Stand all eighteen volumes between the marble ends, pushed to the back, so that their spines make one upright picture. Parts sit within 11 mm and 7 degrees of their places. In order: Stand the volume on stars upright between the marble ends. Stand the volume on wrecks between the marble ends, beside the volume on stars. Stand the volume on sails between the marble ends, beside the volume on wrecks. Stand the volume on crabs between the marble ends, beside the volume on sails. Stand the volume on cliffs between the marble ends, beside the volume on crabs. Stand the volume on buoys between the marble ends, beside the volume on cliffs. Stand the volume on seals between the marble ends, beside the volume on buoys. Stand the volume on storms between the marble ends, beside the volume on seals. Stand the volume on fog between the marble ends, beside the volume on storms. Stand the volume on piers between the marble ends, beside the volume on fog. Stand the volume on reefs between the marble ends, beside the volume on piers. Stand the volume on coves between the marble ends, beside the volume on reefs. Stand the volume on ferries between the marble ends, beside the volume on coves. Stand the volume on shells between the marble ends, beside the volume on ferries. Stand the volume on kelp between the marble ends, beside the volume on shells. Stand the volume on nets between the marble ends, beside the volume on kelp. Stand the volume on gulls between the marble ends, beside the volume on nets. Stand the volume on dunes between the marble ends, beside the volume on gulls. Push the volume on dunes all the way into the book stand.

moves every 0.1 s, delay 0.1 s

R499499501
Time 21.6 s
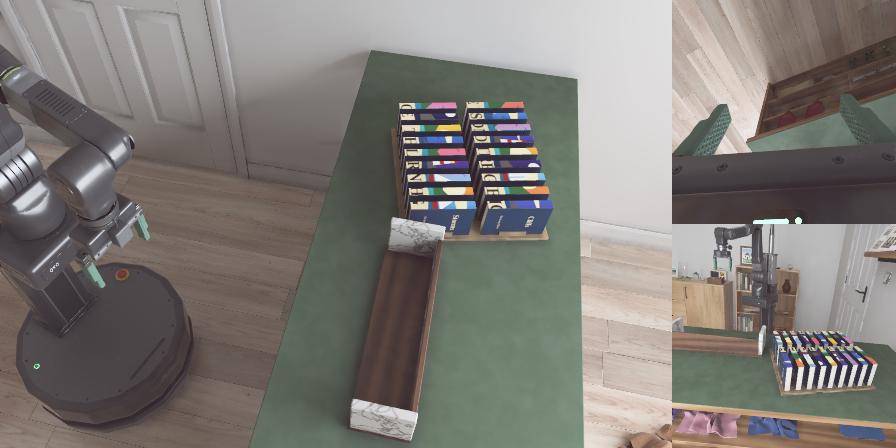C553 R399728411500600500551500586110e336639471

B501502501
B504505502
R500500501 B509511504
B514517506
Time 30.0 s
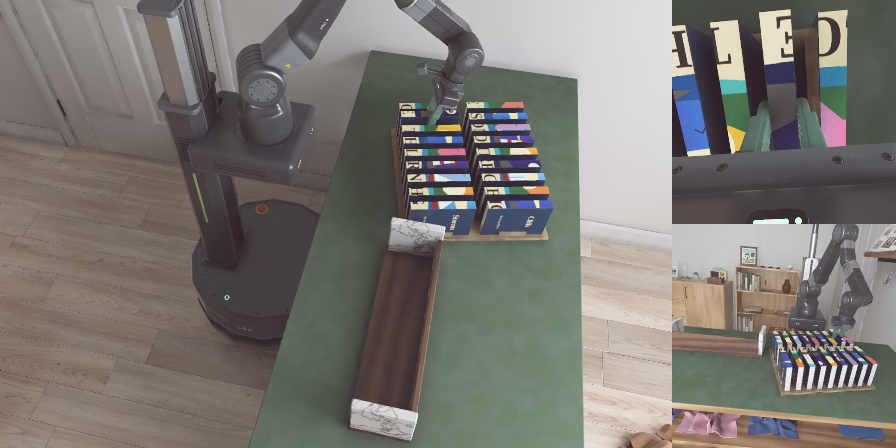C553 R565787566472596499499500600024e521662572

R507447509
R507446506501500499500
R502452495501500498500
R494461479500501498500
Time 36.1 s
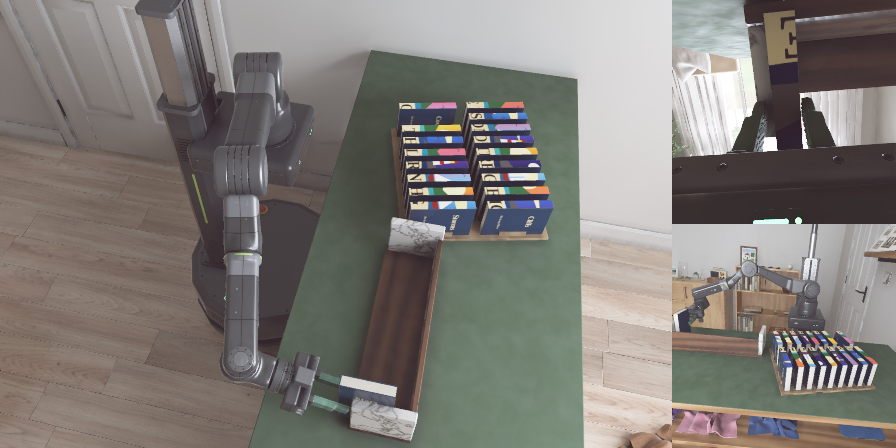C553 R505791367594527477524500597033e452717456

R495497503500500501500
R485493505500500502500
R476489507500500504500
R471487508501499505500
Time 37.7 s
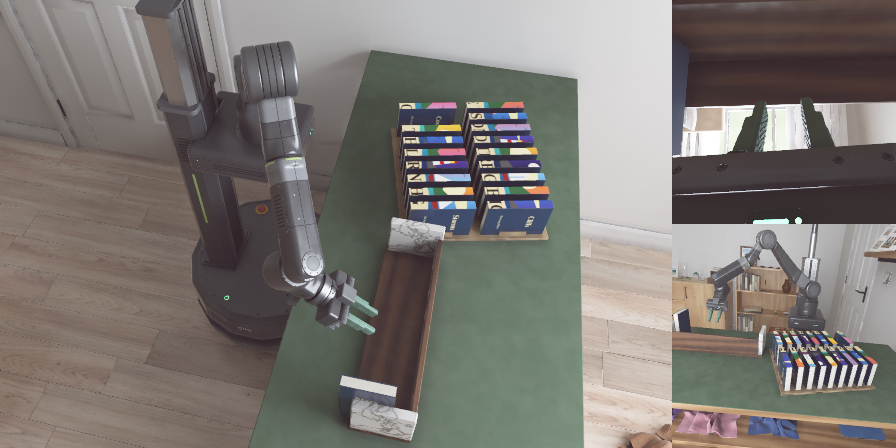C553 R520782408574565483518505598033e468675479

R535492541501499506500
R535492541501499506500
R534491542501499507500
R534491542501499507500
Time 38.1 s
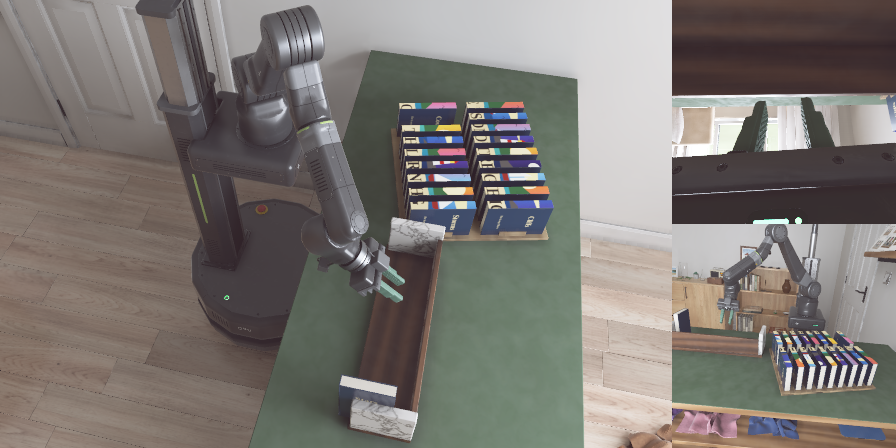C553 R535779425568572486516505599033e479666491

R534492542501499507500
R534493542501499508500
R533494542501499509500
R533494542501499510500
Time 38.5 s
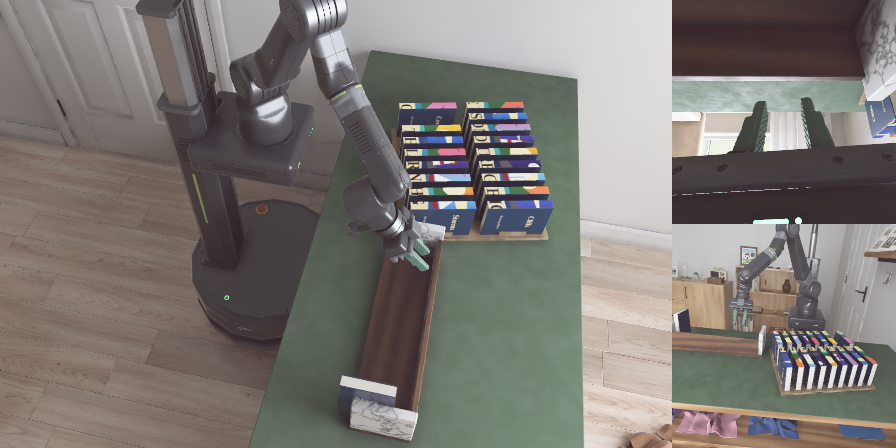C553 R550776443559580488514505599033e488659505

R533495542501499511500
R533496543501498512500
R532497543501498513500
R532498543502498514500
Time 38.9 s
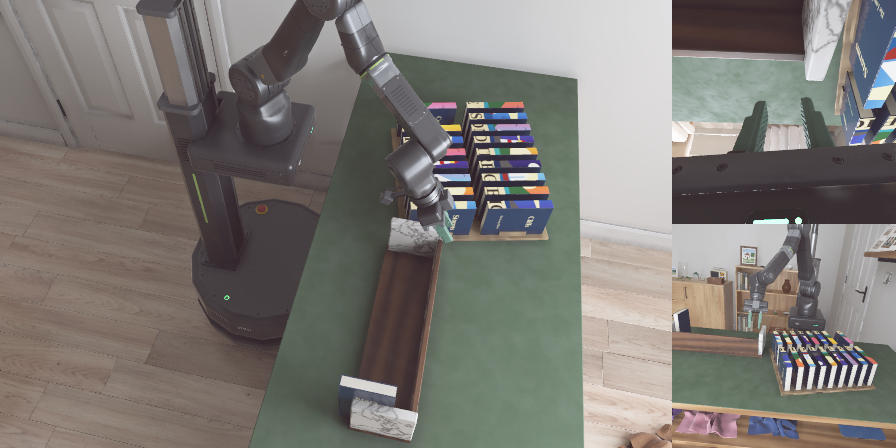C553 R565775461545589490511505599033e498656518

R531499543502498515500
R531500543502498516500
R530500543502498517500
R530501543502498518500
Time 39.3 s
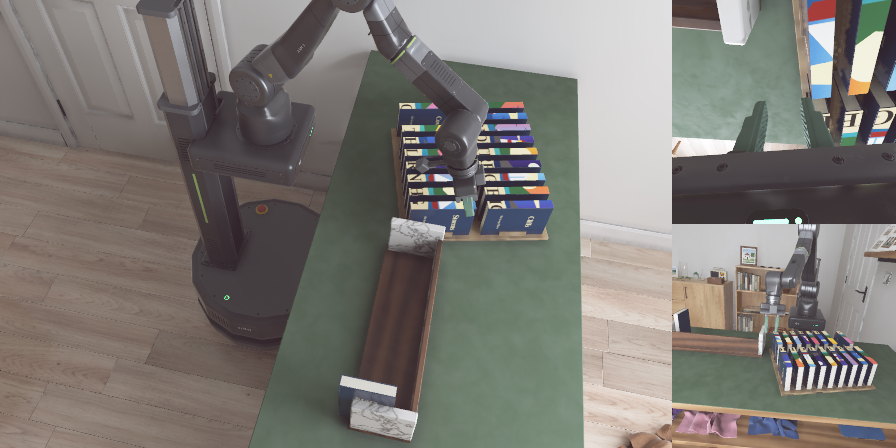C553 R579774479523597494507504600033e509658528

R530500543502498518500
R530500543502498518500
R530500543502498517500
R531500543502498515500
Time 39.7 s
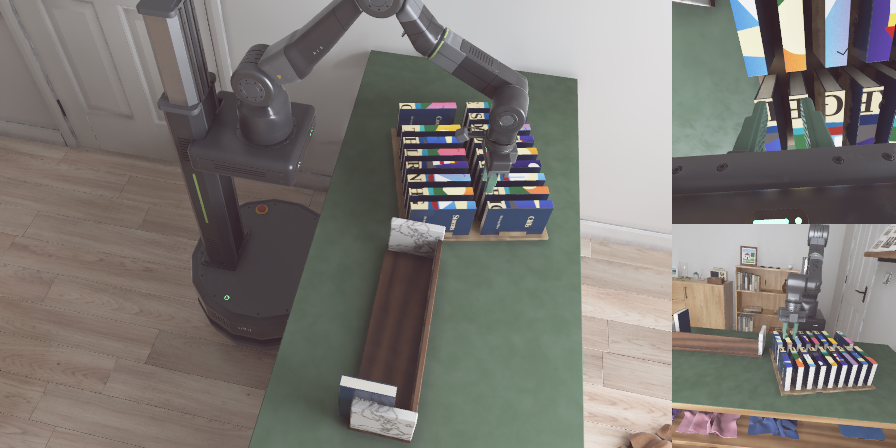C553 R593775497496600497503503600033e523667536

R532498542502498513500
R532498541501498511500
R529498537501499508500
R524498530501499506500
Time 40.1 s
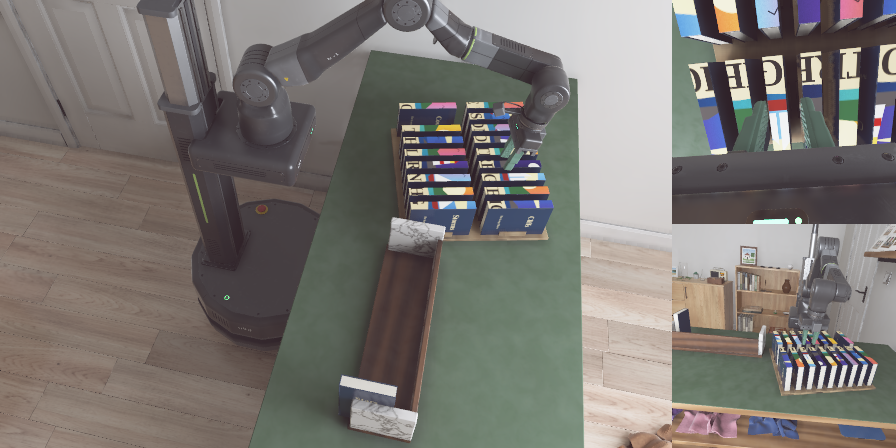C553 R605774512479598499500501600033e538681544

R515498519501500504500
R506499509
hold
hold
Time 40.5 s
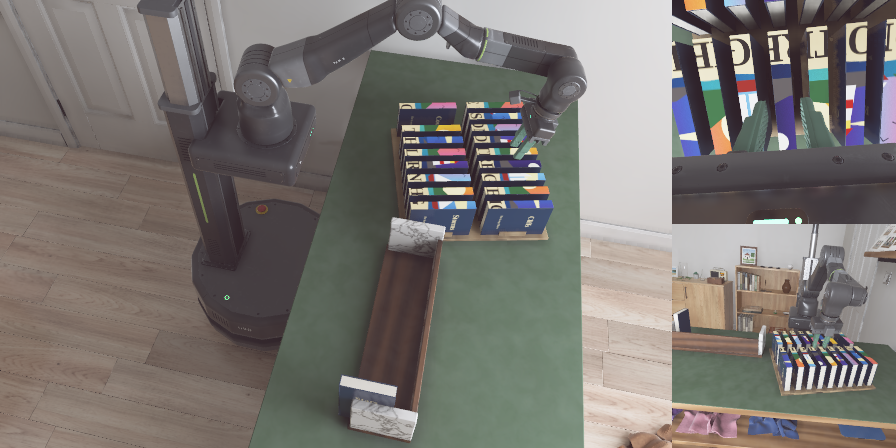C553 R613774521473596500500500600033e544690549

hold
R499513499
R498527498500499500500
R497533498
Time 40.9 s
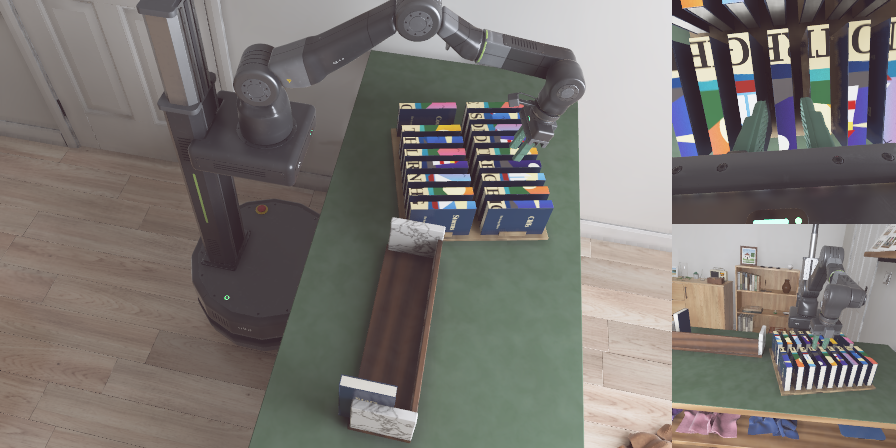C553 R613776521473596500500500600033e545690548

R498530499
R499524500
R499519500
R499510500
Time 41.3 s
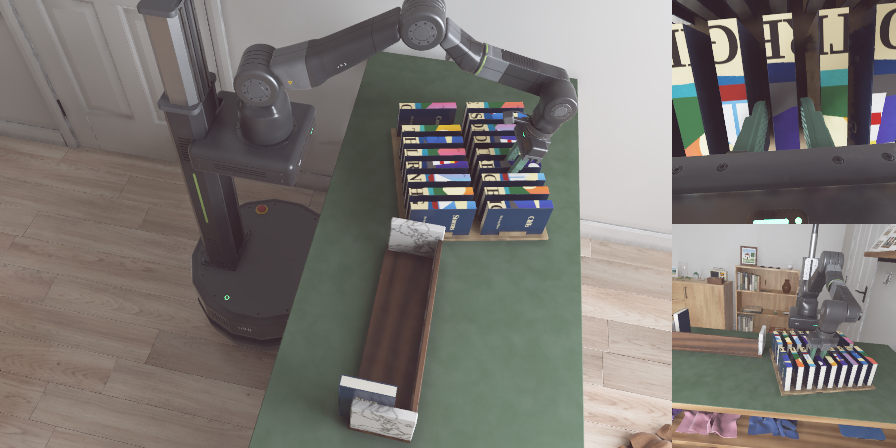C553 R612790521473596500499500600033e547696548

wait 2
R498499500500500500467
hold
R499499500
hold
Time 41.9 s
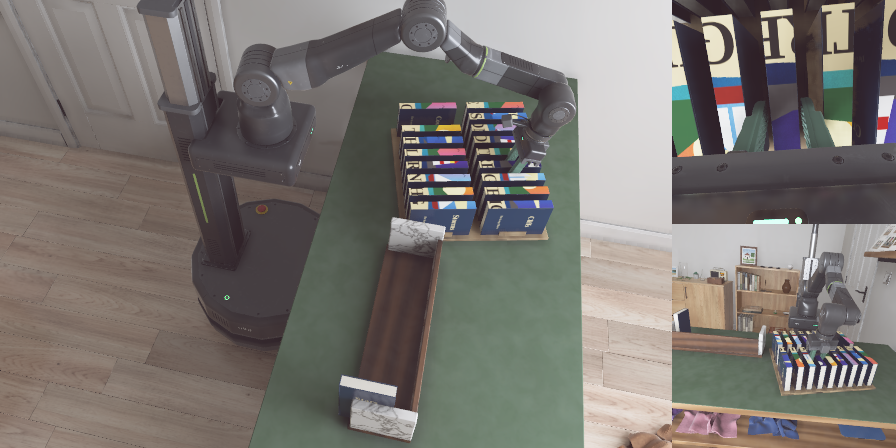C553 R612792521473596500499500600033e548697548

hold
hold
R499497500
R499487500
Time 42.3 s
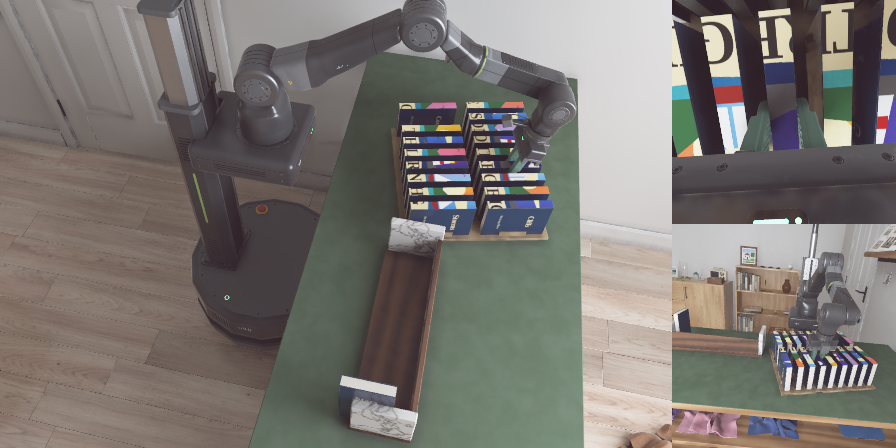C553 R612792521473596500499500600024e548697548

R499474500
R497458500500500498500
R494447501500501496500
R491442502500501495500
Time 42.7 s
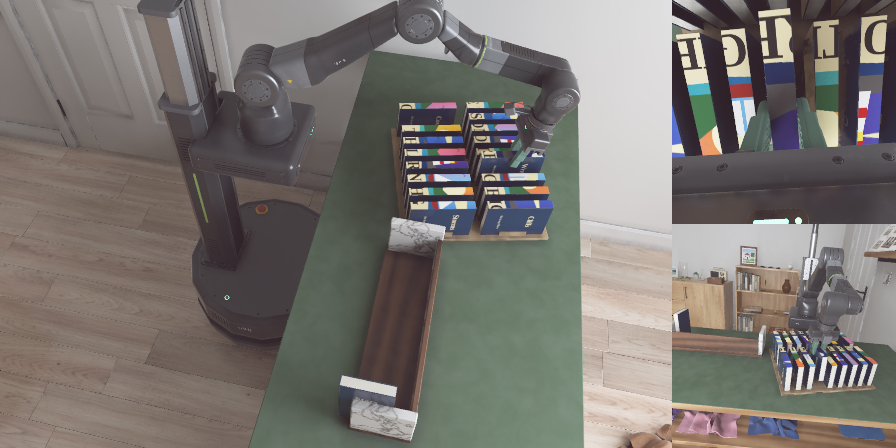C553 R612779521475597500499500600024e545692548

R489444501500501494500
R486447497499501492500
R481449491499501490500
R475456482499501487500
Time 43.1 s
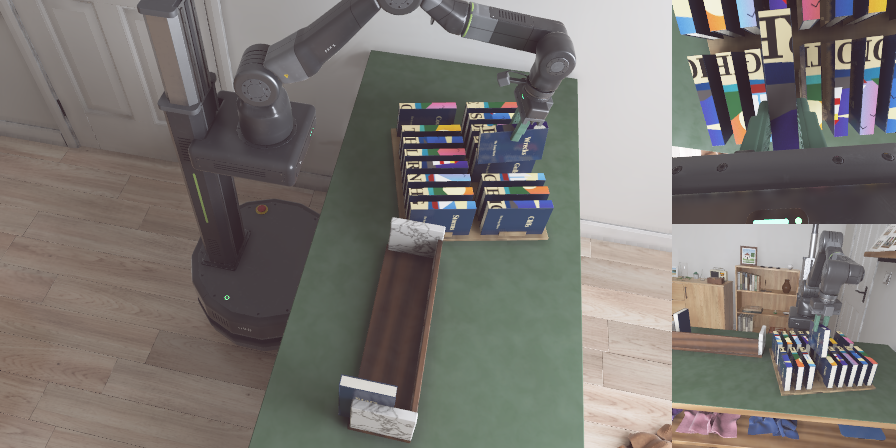C553 R607756520485599499501501600024e533674549

R469466473499502486500
R465477466498502485500
R464484463498502484500
R464489461498502484500
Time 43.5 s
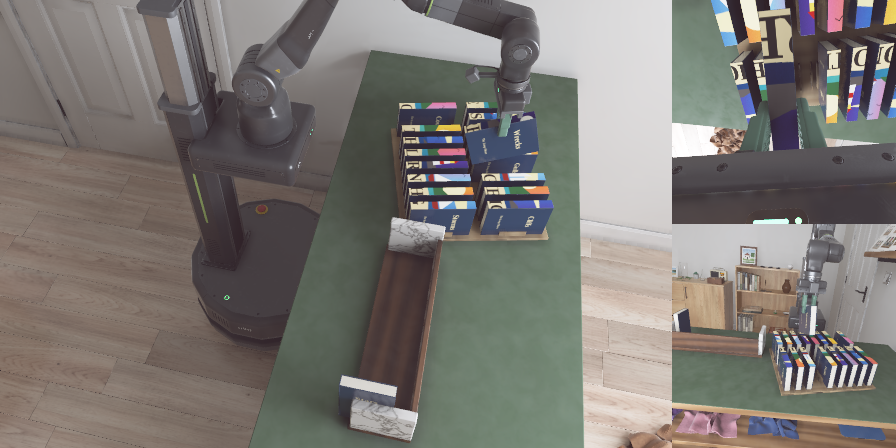C553 R593744508507600497504503600024e512656547

R464491461498502485500
R464494460498502486500
R463496460499502487500
R464500460499502488500
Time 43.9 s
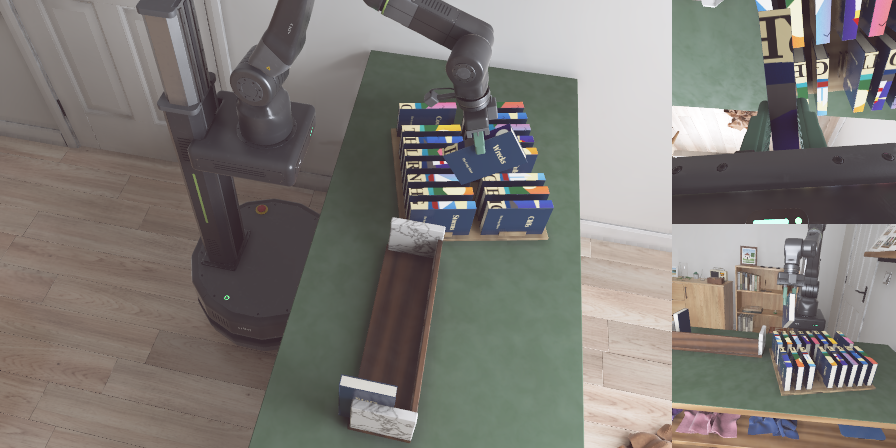C553 R578741491529595494507504600024e494646543

R464503459498502488500
R465506459498501489500
R465508459499501490500
R465512460499501492500
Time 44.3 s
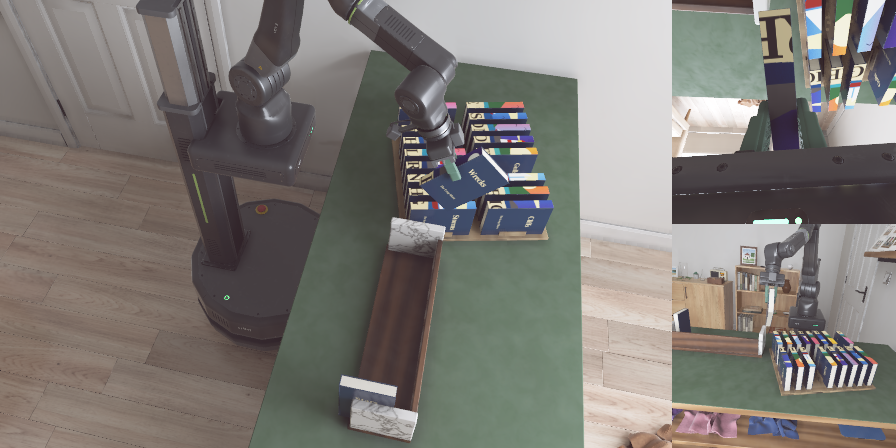C553 R563743473545589491510505599024e483643538

R466514460499501492500
R467515460499501493500
R467516460499501493500
R467518461499501493500
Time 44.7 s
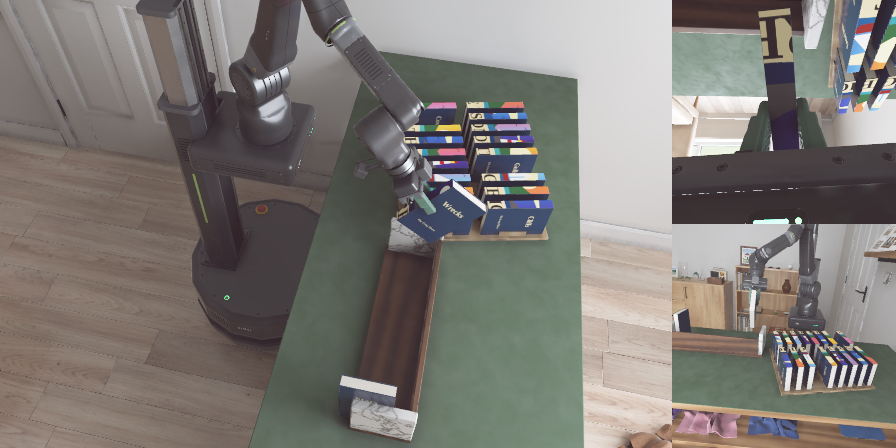C553 R548750456555583490512504599024e480645529

R467518461499501493500
R468517461499501494500
R468517460499501494500
R467518461499501493500
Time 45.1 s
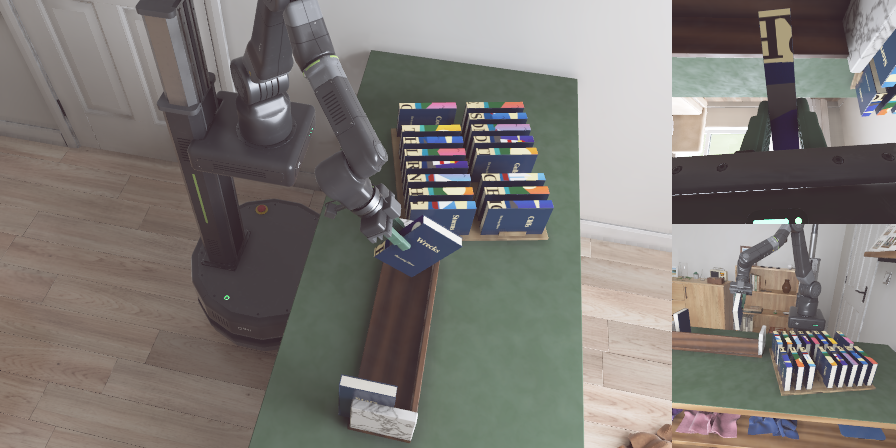C553 R536758441562578488513504599024e477650514

R467518461499502492500
R468517461499502493500
R469517461499501493500
R470518460499501491500
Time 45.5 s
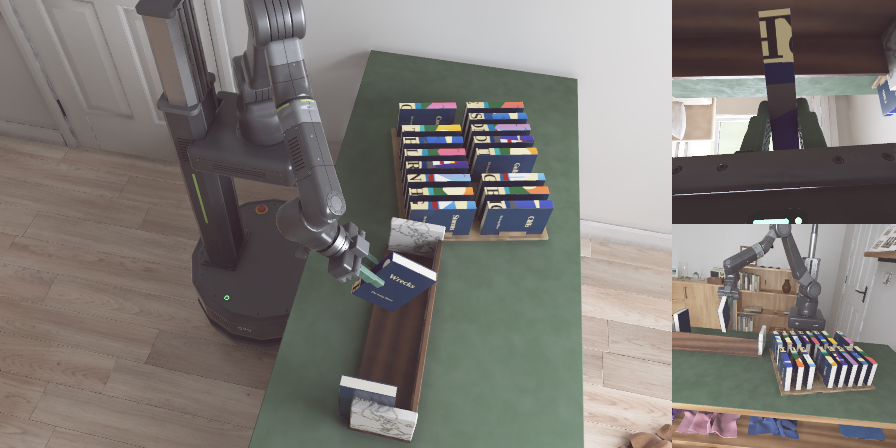C553 R521767421570570486516504599024e471658498

R471519458498501489500
R474519458498502487500
R476519457498502485500
R478520457498503483500
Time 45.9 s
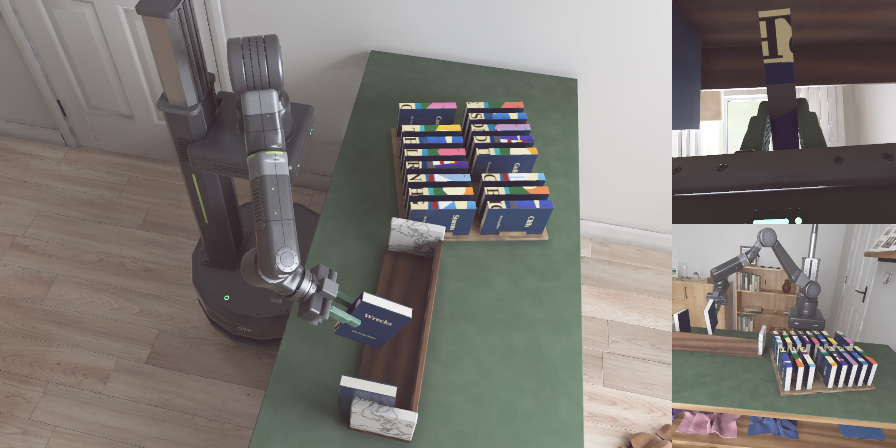C553 R510775405579559484518503598024e462672481

R479520456498503482500
R481518458498502483500
R483516463498502484500
R489511475499502489500
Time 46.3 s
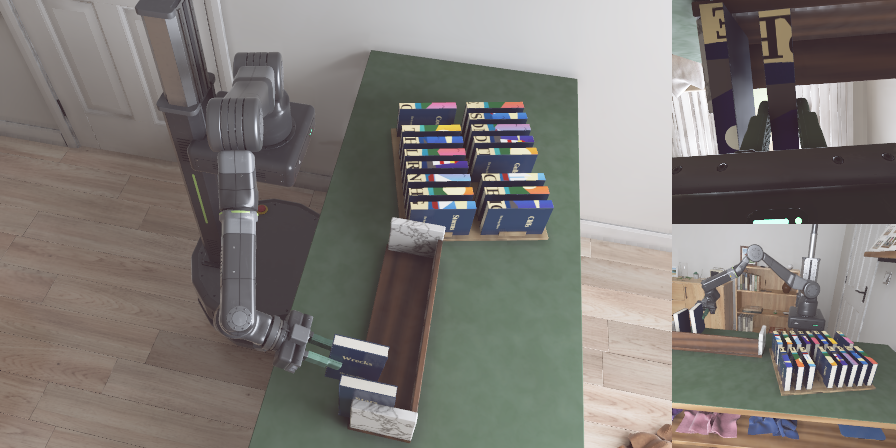C553 R500785384591535480521501598024e452694465

R494505487499501494500
R499499496499501497500
hold
hold
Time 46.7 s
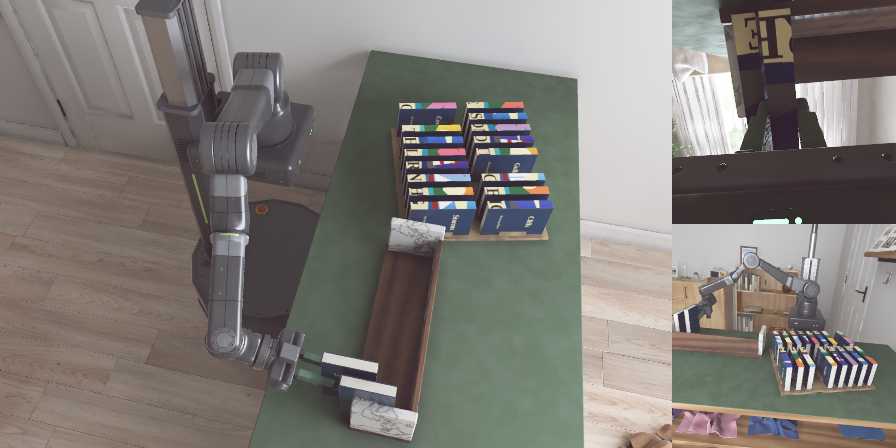C553 R497787378594527478523500597024e448705460

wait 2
R501498502
hold
R501498502
hold
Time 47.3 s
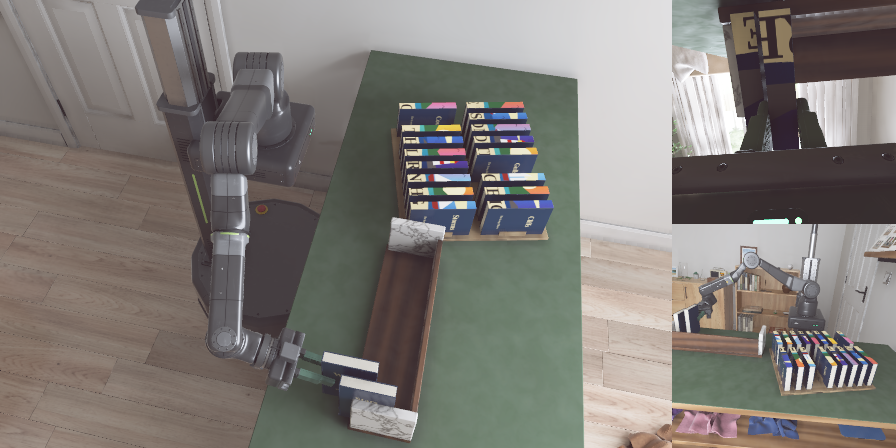C553 R498787379594528478523500597024e448705460

hold
hold
R502504496500500499500
R505509492
R510508491499501499500
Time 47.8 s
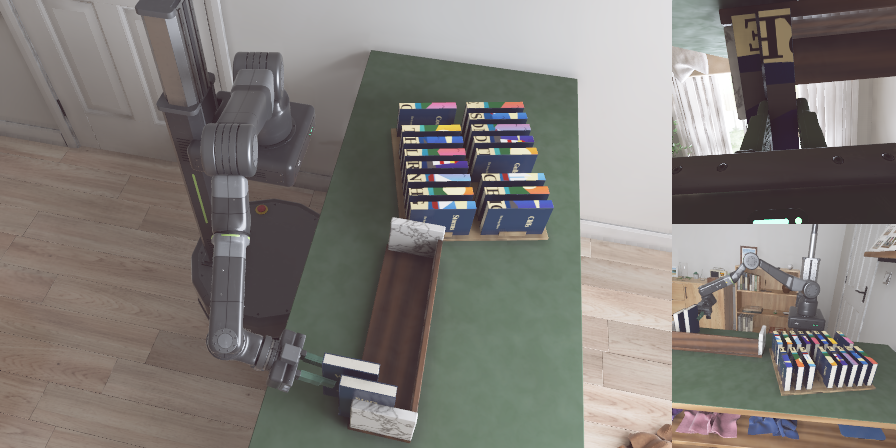C553 R498789377594527478523500597024e448706459

R513503494
R514500496
R515499497
R515499497
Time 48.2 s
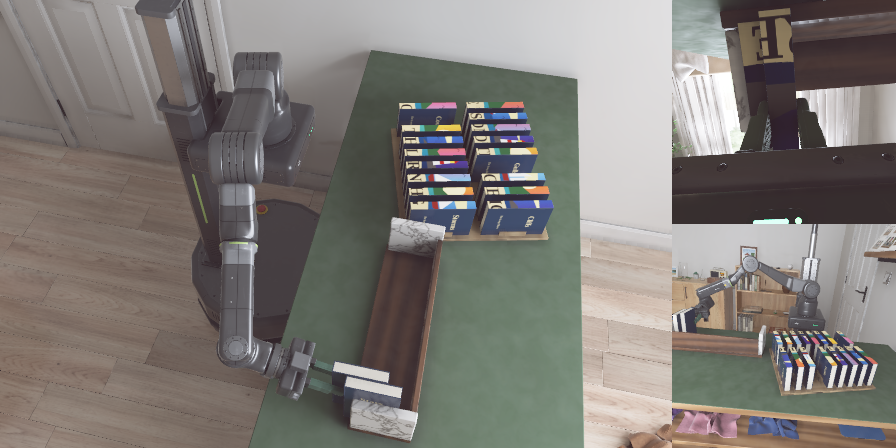C553 R503790375594527477523500597024e451710458

R515500497
R513500497
R511501498
R507500499
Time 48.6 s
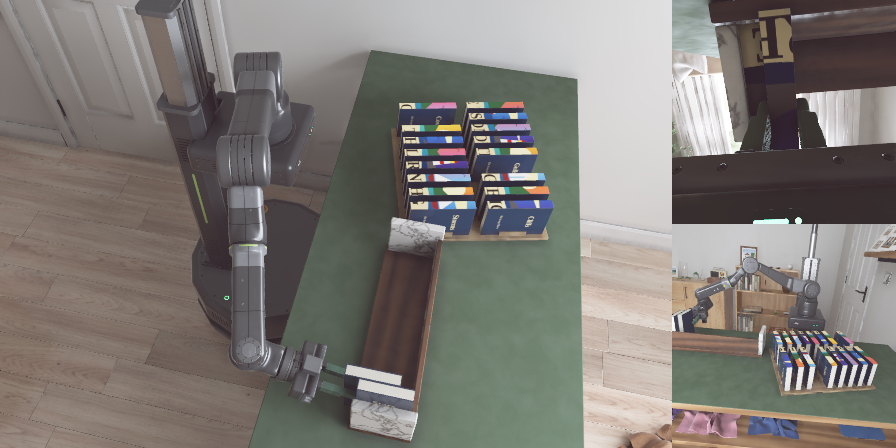C553 R509791373594527477523500597024e454712457

hold
hold
R505500499500501500510
R505500499500501500509
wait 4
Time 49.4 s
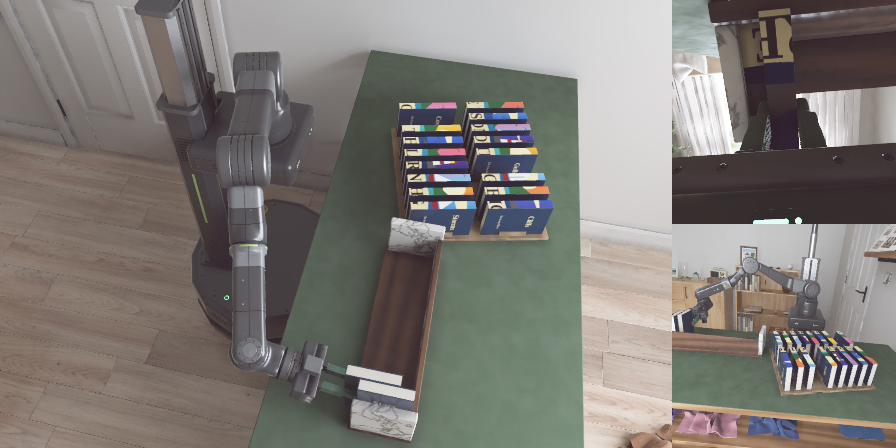C553 R509791373594527477523500597024e454712457

hold
hold
R499498501500500501500
R490494503500499502500
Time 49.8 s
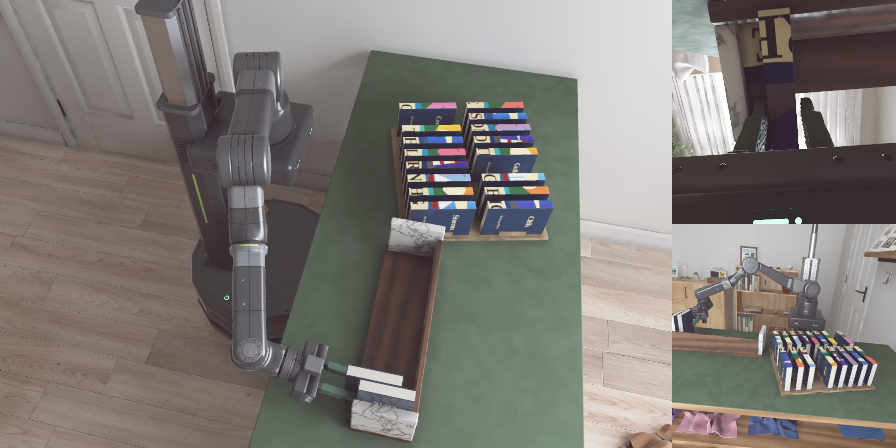C553 R509791373594527477524500597032e454712457

R478487506500499504500
R468479509501500505500
R471472514501499507500
R485469520501498510500
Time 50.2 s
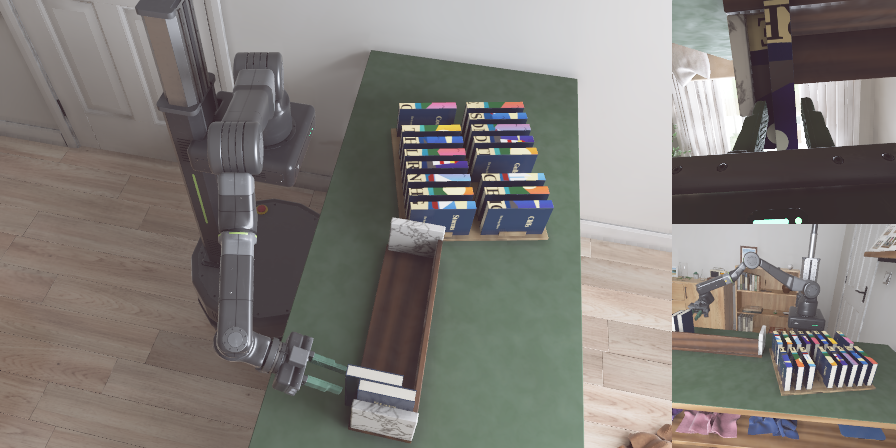C553 R500784376592532478523501597033e451705460

R502472529501498513500
R515480540502498515500
R522489547502498515500
R525495550502498515500
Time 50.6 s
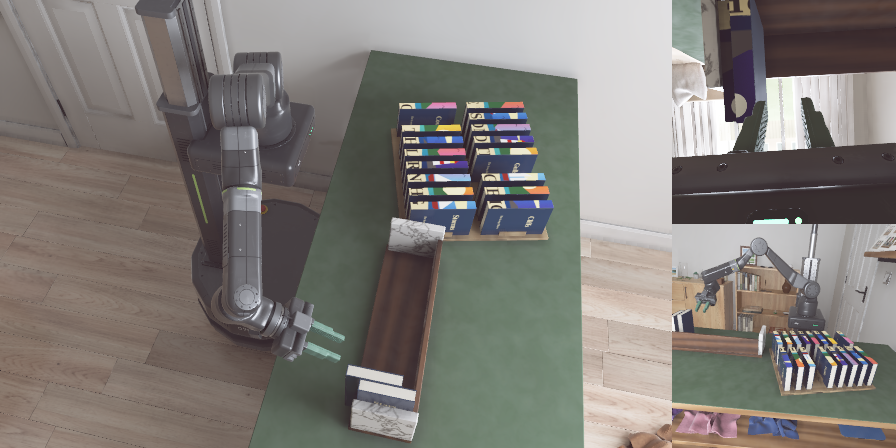C553 R501774389585550481521503598033e454685470

R526498550502498514500
R527498550502498514500
R526498550502498514500
R526498549501498514500
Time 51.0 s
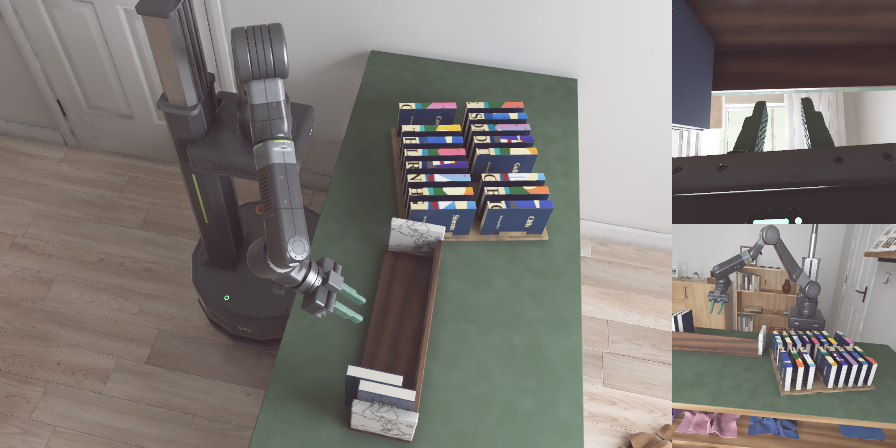C553 R513773410573566484518504598033e464669484

R525498549501498514500
R525497550502498515500
R525497550502498515500
R525497549502498514500
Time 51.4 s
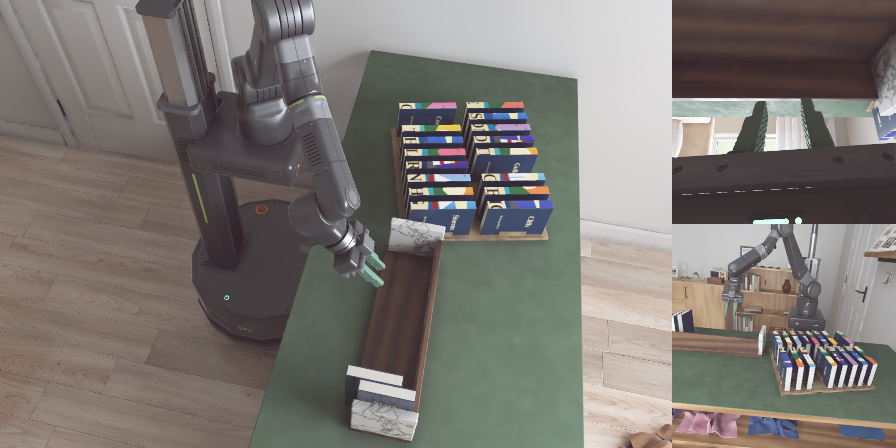C553 R524772431558581488514505599033e475658500

R524497549502498514500
R524497549502498514500
R524498550501498515500
R524499550501498515500
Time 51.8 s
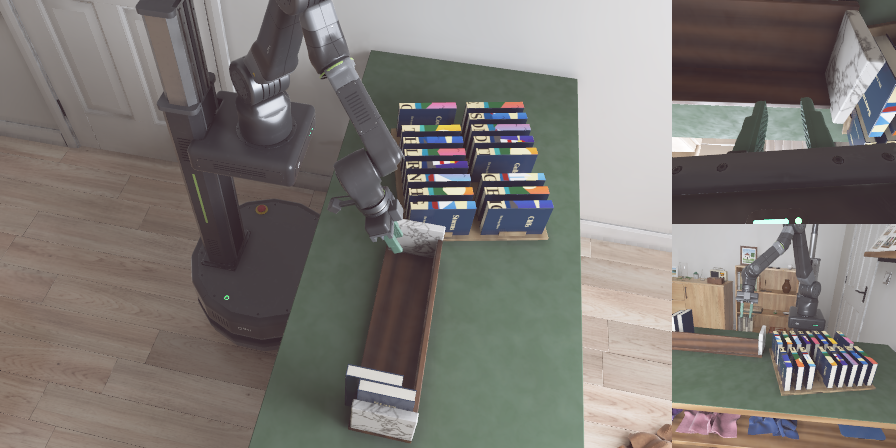C553 R535772452540591491510505599033e484652515

R524499550502498515500
R523499549502498516500
R523499549502498517500
R522501550502498517500
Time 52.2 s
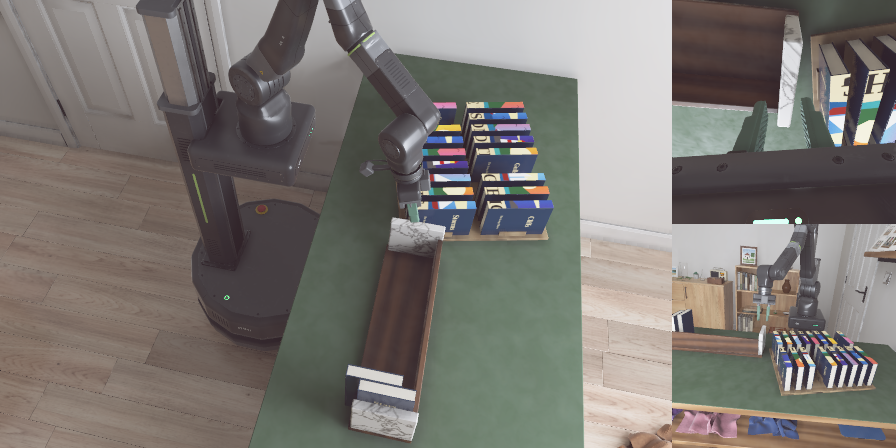C553 R545771473517598495506505600033e492650527

R522502550502498518500
R522502550503498518500
R521502550503498517500
R518502551502498514500
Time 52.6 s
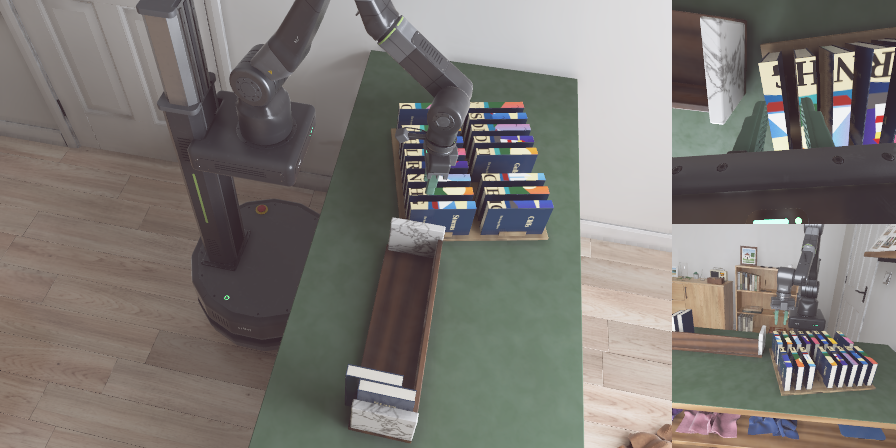C553 R556772494491600498502502600033e504652536

R516502551502499511500
R515503551501499509500
R512503542501499506500
R507502528501499504500
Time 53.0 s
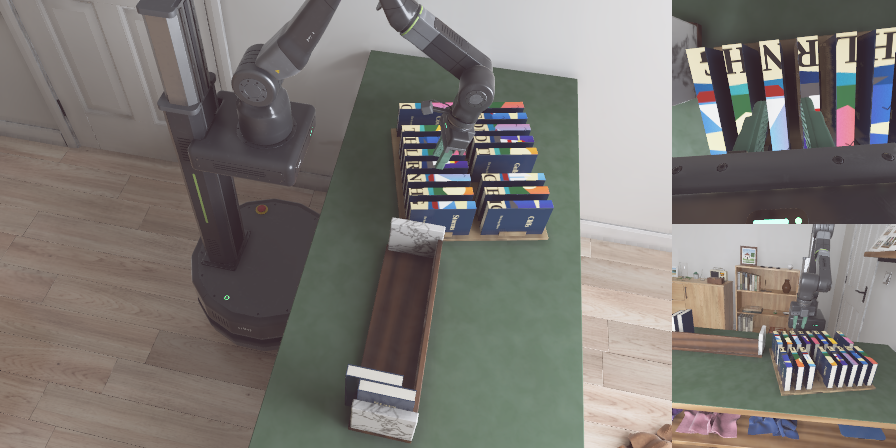C553 R563774515475597499500501600033e513657545

R503500514
hold
R499499501
hold
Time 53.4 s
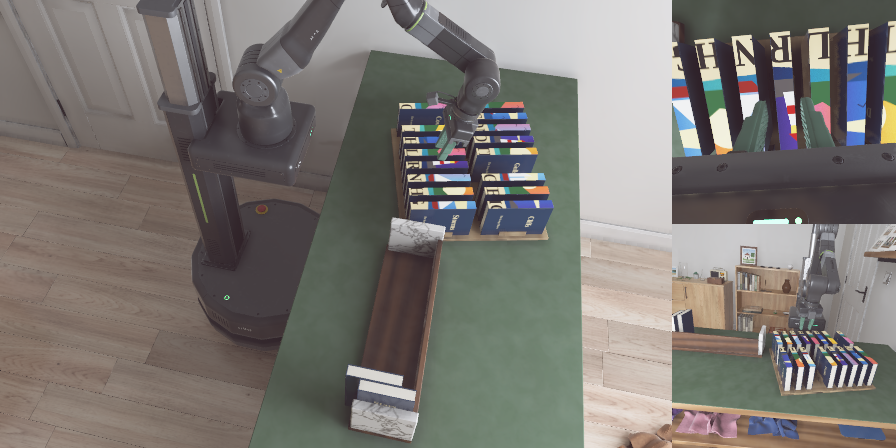C553 R565774521473596500499500600033e516658549

hold
hold
R499500500
R498500499
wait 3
